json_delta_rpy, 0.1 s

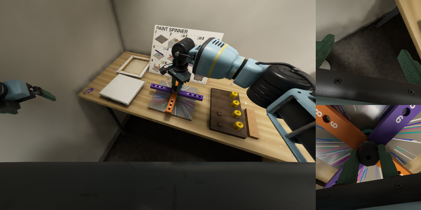R 593 -99 91, 0 0 -100, 83 56 0, 33. L 404 461 191, 38 22 -90, 51 -86 0, 110. Base. Head 0 53. Camera 163 0 505, 60 0 -80, 0 -100 0

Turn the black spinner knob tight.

{"right": {"position": {"x": 0.4, "y": 0.3, "z": 0.0}, "rotation": {"roll": 0.1, "pitch": 0.1, "yaw": -12.5}, "grip": 0.25}}
